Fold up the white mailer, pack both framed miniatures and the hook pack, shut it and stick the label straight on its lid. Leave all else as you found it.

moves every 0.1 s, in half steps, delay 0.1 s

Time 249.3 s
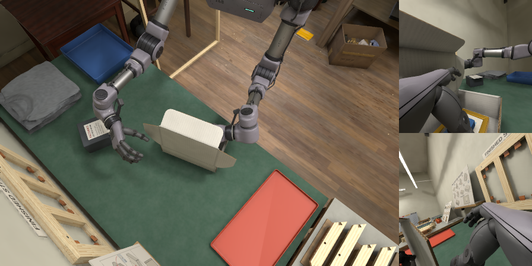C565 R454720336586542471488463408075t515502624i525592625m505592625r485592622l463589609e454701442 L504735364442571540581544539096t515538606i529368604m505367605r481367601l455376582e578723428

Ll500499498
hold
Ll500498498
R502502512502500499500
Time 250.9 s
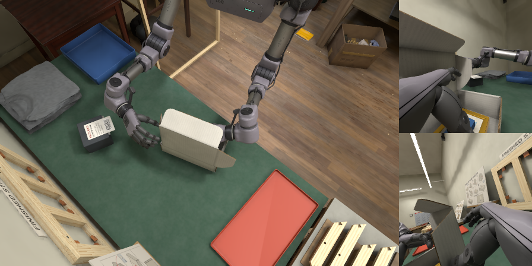C565 R467719352588542479500457410076t515500624i525592625m505592625r485592622l463589609e459713456 L504735364442571540581544539096t515538606i529368604m505367605r481367601l455376583e578723428

R545496494497494499500
R535498493498496501500t501500500
Rt501501501 Ll499497495
Rt501502501
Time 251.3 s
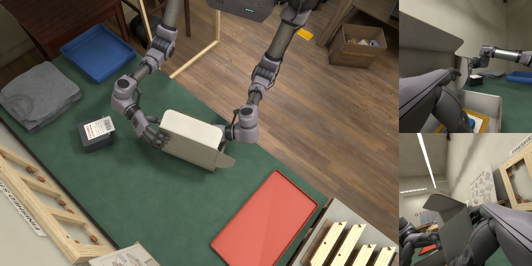C565 R476718351589542482504455411079t516498624i525592625m505592625r485592622l463589609e465715454 L504735364443571540581544539096t515538606i529368604m505367605r481367601l455375581e578723428

Ll499497495
Rt500501500i500499500r500501500l500501500 Lt497503498i500500501r500501501l500499499
R482502509t499500500i500495500m500496500r500497500l501494501 L513486500500496504500t499499501i500504504m500504504r500504504l501503505
R449502523t499500500i499492500m500493500r501494500l502490501 L531452495501496506500t500495504i499507507m500507507r501507507l502506509
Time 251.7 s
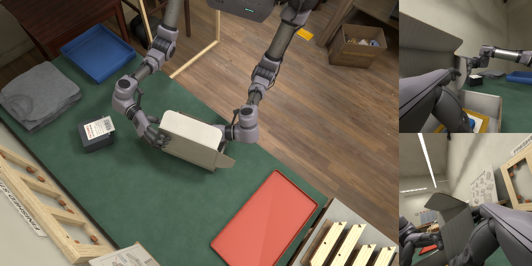C565 R476718351589543482504455411077t516499624i525591625m505592625r485592622l463590609e465715454 L504735364443571540581544539096t515538606i529368604m505367605r481367602l455374579e578723428

R423500534t499501500i499490500m500490500r501490500l502488500 L557440483505494509500t501493507i499510509m500510509r501510508l502509511
R414500539i499490500m500489500r501490500l501497500 L581456468509492509500t501489509i499510509m500511509r501511509l502509510
R434504551496500500500i500495500m500495500r501490500l501497500 L598476459513490507500t500490507i499511508m500511508r501511508l502509509
R464512569489498501500i500495500m500495500r500495500 L602486457513488507500t500490505i499511507m500511507r501510508l502509508
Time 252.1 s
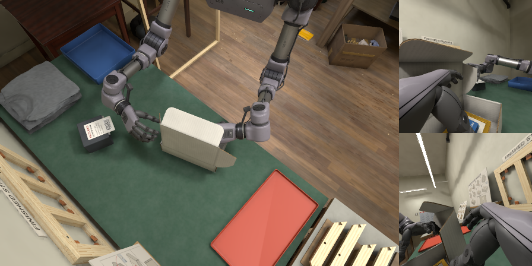C565 R460718358589543482503455411065t515500624i523579625m505580625r486581622l465579610e452712461 L517725360437567540577545545096t515528615i528379615m505379616r482379613l457384592e597723422

R492518583488498502500t500510501i500496500m500498500r500497500 L600488458513488507500t500491505i499511507m500511507r501510507l502510507
R515518587486498503500t501527499i499489498m500494498 L600488458513490507500t500493503i499511506m500511506r501511505l502510507
R530518586484498504500t500502500i500499500m500498500 L599486456513490507500i499511504m500511503r501511503l502509505
R534518581482498505500t500497499 L597488457513490507500t500498500i499511502m500511501r501511501l502508505
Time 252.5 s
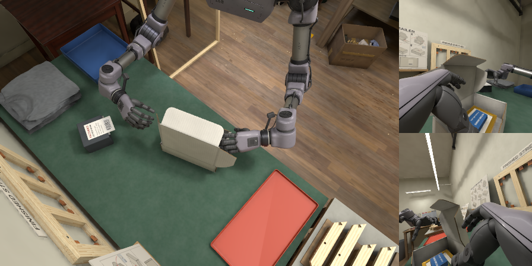C565 R460722375588543478505446416042t515516625i523571624m505575624r487577622l466576610e449716480 L538722351431560541571544554096t515517621i526393624m505393625r484393621l460396602e622716417

R545518571484498504500t500495500i500505501 L593488448513490507500t500497502i499508501m500510500r501510501l502507504
R562518553484498504500t500505499 L584492437514488506500t500494503i499506500m500506500r501506500
R576514519488498502500t500507500 L564494420515488508500t500492503i499505500m500505500r500505500
R581508486489500501500t500507500 L544498404515486508500t500490502i500504500m500504500r500504500l501503501
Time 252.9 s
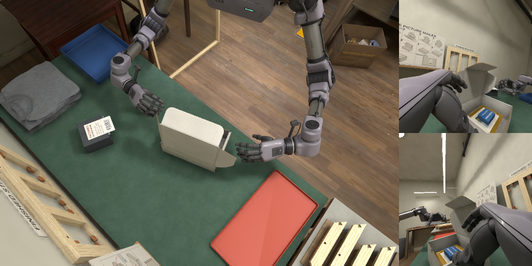C565 R470725388586543474508437423048t515513624i523575625m505576625r487577622l466576610e454720494 L556719340426553541565542564093t515513623i525405625m505404625r485404622l462405607e633707410

R581506466494500501500t501514499i500494499m500497499 L515500397514488509500t500490501l501503501
R583504460494498501500t501524495i499487498m500493498 L485502399512490505500t500494500m500501500r500501500
R582504463495498503500t500499500i500502500m500501500 L455504411509492504500t500495500
R582504463495500503500 L430506420505494502500t500492501i500505500m500502500
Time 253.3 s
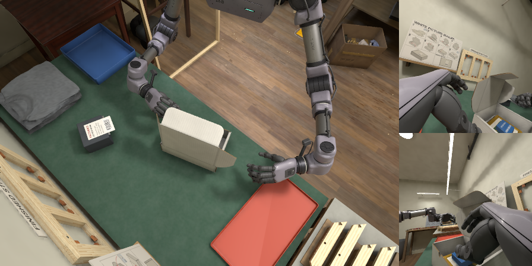C565 R485727382586542472509434426028t516528623i522569624m505572624r487577622l466576610e468725489 L559719322420545539558539572080t515502624i525408625m505408625r485407622l462408608e624703399

R575514467495500503500 L419506430503496501500t500479501i499511501m500506500
R565526470 L417504433503496501500t499500500i500499500m500499500
R545526478498500501500 L437504450t500506499
R522516490498500501500 L465502473502498499500m500497500
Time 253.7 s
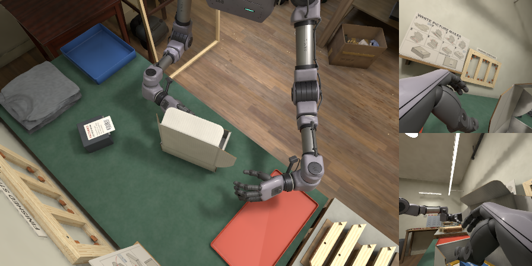C565 R503730375586542471510431428042t515519624i523576625m505576625r487577622l466576610e488727480 L542720305418542538554538575066t515492625i524412626m505409625r485407622l462408608e600691380

R504506500
hold
R500500500
hold
